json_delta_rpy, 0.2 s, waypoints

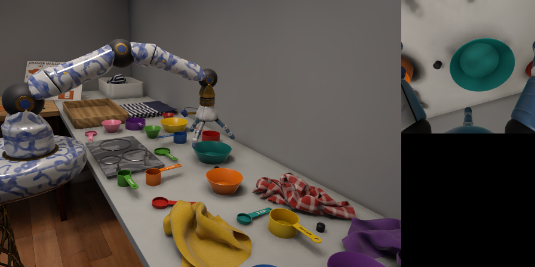R 674 -103 98, 3 0 -100, 84 55 2, 142, tips 0 -107 129, 93 54 131, -93 54 131. Base. Camera 65 -1017 503, 51 80 -33, 85 -52 4

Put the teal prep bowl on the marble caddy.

{"arm": {"position": {"x": 45.2, "y": 18.6, "z": -0.9}, "rotation": {"roll": 1.5, "pitch": -1.4, "yaw": -24.7}, "thumb": {"thumb_x": 0.0, "thumb_y": 0.1, "thumb_z": 0.1}, "index": {"index_x": -0.2, "index_y": -0.3, "index_z": 0.1}, "middle": {"middle_x": -0.3, "middle_y": -0.2, "middle_z": 0.0}}, "base": {"forward": 0.1, "left": 0.1, "turn_left": 0.1}}
